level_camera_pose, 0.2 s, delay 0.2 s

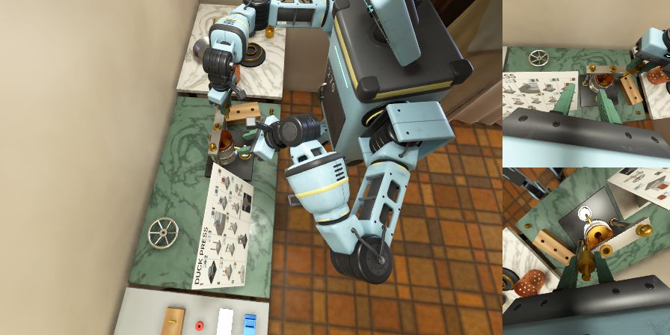R -96 700 521, 1 100 -1, -44 -1 -90, 30. L -21 603 319, -62 75 23, 35 0 94, 42. Base. Camera 1801, 0 93 37, 100 0 0
R476675380501600499456499410030 L495651330438575523535500594042 B500500500

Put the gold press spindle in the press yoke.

R468674373500600499511499401026
